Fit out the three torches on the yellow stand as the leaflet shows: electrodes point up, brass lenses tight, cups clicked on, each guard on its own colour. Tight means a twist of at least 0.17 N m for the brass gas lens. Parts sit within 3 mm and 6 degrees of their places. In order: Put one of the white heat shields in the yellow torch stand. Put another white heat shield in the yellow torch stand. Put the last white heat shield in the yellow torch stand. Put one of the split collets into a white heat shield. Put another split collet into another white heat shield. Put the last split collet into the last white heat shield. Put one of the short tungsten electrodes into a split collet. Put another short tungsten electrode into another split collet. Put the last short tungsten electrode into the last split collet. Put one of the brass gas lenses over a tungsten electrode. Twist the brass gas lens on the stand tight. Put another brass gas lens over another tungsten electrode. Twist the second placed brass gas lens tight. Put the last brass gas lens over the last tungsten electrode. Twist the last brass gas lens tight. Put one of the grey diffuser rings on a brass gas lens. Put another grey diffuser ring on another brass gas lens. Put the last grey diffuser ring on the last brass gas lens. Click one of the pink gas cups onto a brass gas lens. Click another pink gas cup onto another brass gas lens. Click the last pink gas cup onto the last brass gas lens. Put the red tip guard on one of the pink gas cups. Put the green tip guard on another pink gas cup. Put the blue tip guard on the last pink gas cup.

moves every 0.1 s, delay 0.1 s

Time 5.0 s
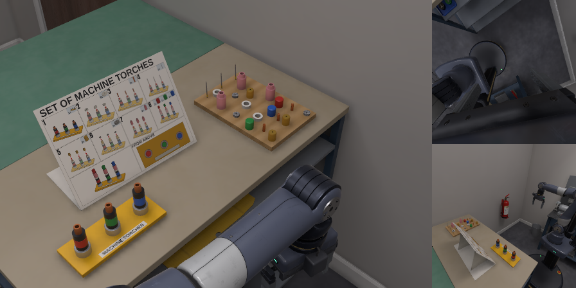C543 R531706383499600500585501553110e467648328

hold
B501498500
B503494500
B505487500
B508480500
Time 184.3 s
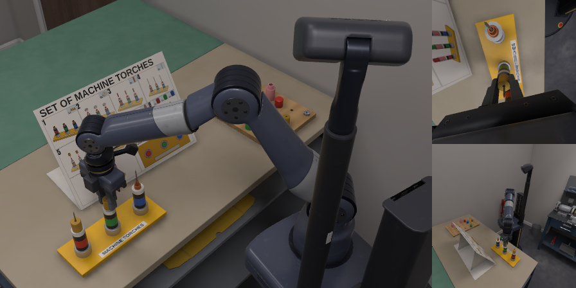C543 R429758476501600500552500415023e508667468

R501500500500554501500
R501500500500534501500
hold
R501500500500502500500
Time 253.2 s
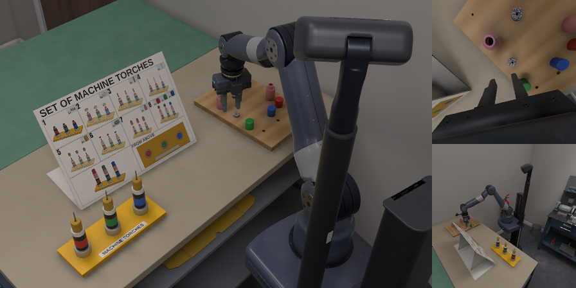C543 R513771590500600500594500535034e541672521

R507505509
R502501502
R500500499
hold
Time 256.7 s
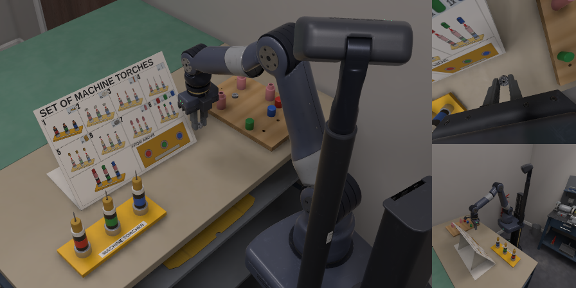C543 R482758549501600500578499562021e533659495

R470484458500491501500
R470484458500491500500
R469484457499490500500
R469485457499490500500
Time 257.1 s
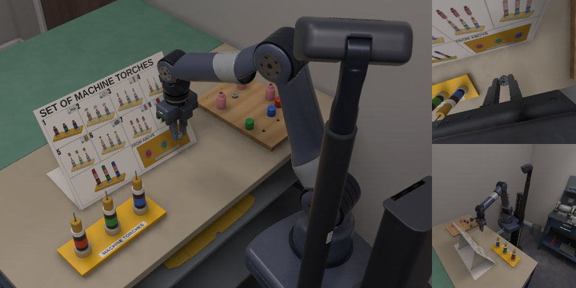C543 R468751531500600500568499573021e531657486

R470486458499491501500
R469485457500490501500
R470486458500490500500
R469487458499491500500
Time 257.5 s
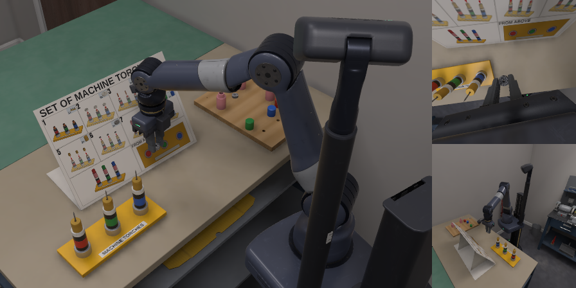C543 R454745512500600501557499582021e527657479

R469488458499491500500
R469488457499490501500
R468488456500490501500
R469489457500491500500
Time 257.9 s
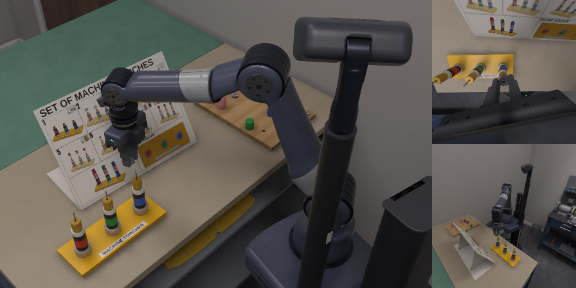C543 R439740493500600500544500590021e519660474

R469490458499490500500
R469492457499490501500
R469494456500490501500
R469497457500492500500
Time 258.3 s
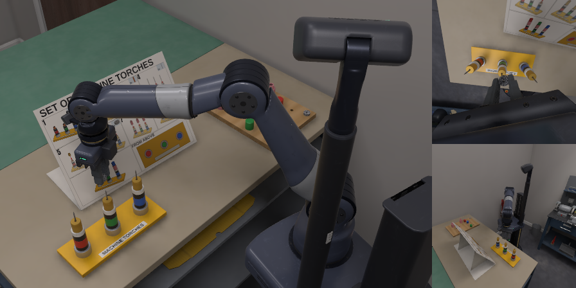C543 R425737474500600500531500595021e509666467

R469502458500495500500
R475508466
R486512479
R494511490499500501500
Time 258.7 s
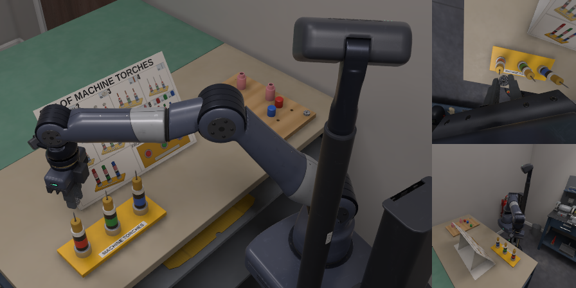C543 R414740460501600501526499596021e499675461

R498506497
hold
hold
hold
hold
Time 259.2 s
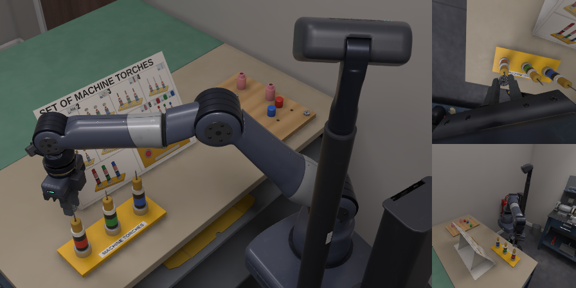C543 R413742459500600500526500597021e498676461

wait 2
R502500500
R502502500
R502503500
R501504500
R501504500
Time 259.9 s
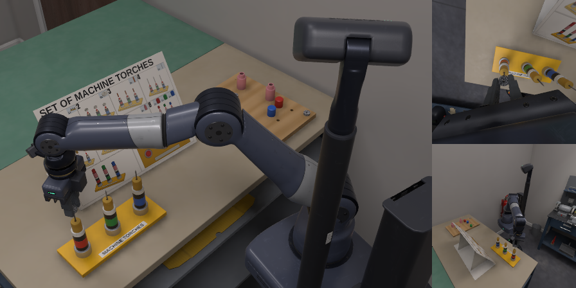C543 R413743459500600500526500597021e498675461

R501504500
R502504501
R502504501
R501504500
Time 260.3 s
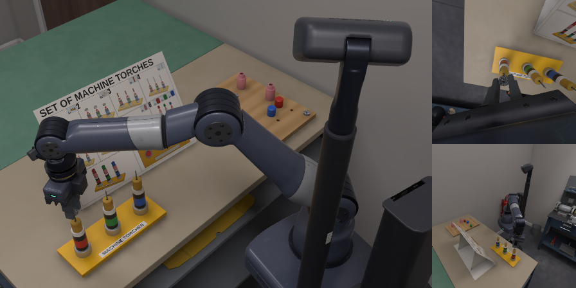C543 R413745459500600500526500597021e498676461

R501505500
R501505500
R501505500
R501505500
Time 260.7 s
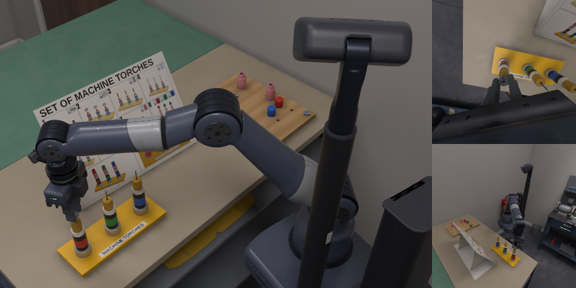C543 R413748459500600500526500597021e498676461

R501505500
R501504500
R501504500
R502505500
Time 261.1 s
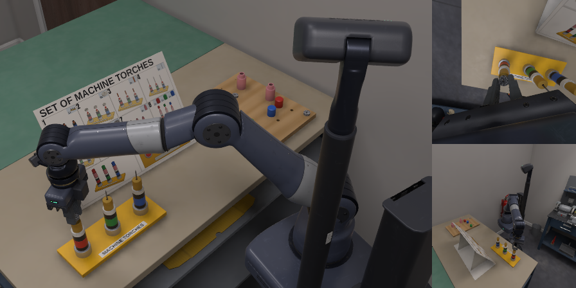C543 R413750459500600500526500597021e497676461

R502505500
R501504501
R501503501
R501501500
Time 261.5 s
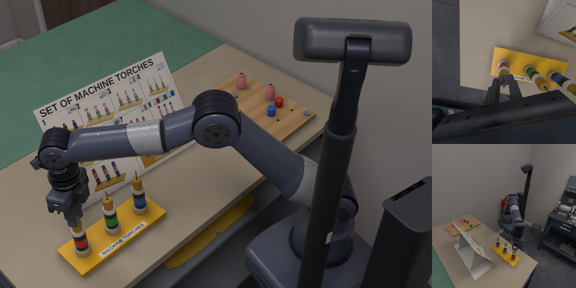C543 R413752459500600500526500597021e497677461

hold
hold
R501501500500500500511
hold
hold
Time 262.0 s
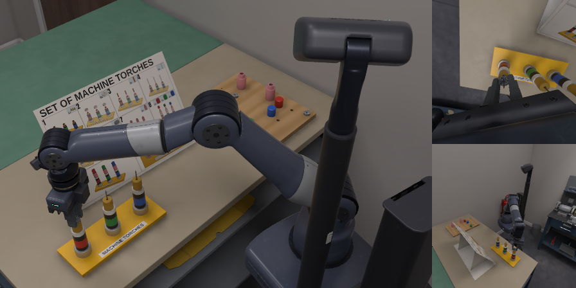C543 R413753459500600500526500597029e497677461

hold
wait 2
R501494500
R501485500
R503475504500500500503
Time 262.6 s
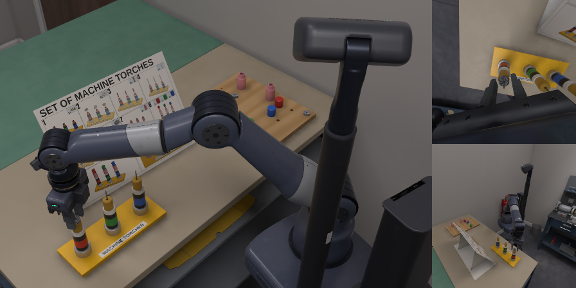C543 R413750459500600500526500597032e497676461

R508466510
R514465521500502500500
R521471533500504500500
R527480542500507500500
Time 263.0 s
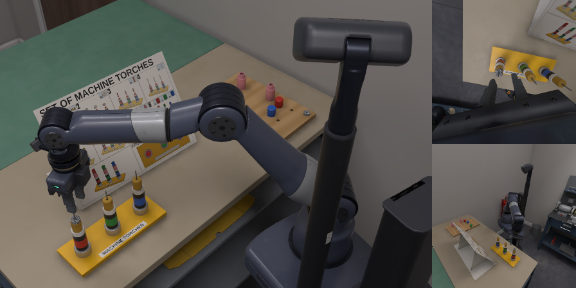C543 R417738466500600500528500596035e504670465

R529486545500508500500
R529492545500509500500
R530496546500509500500
R529498545500509500500
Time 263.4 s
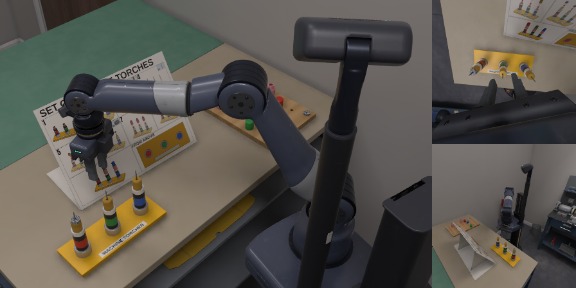C543 R429733485500600500540501592035e515662472

R530499546500509499500
R530501546501509499500
R530503546501509500500
R529504545500509500500
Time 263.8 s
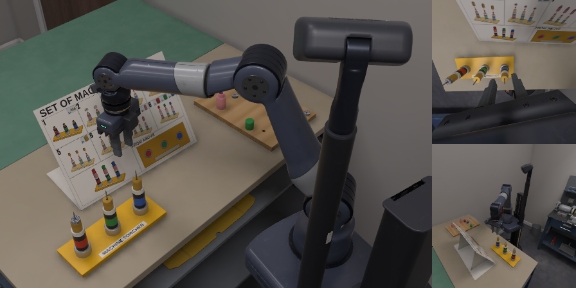C543 R442733505500600500552500585035e523658478

R529504545500509500500
R529506545501509500500
R530506546501509500500
R529507545500509500500
